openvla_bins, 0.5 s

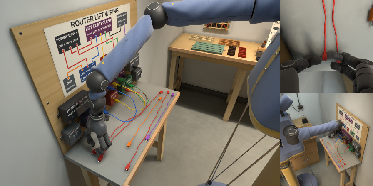R -217 273 885, -12 89 44, 81 34 -47, 24, tips 0 -24 159, 15 23 160, -15 22 160. Base. Camera 768, 0 -81 -58

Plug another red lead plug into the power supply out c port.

128 138 137 128 128 128 40 128 128 128 128 128 128 128 128 128 128 128 128
